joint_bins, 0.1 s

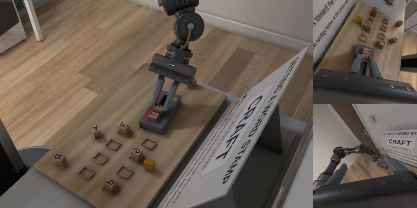R joints 169 41 -135 144 -8 -12 -12, 401 -78 478, 57 75 -33, 67 -66 -34, 110. L joints 99 25 -126 80 -25 39 -108, 593 111 72, -13 -62 -77, -99 4 13, 23. Torso joints 682. Camera 836 -460 680, -29 65 -70, 92 38 -3

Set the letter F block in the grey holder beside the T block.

128 128 128 128 128 128 128 255 128 131 128 135 131 117 125 0 128
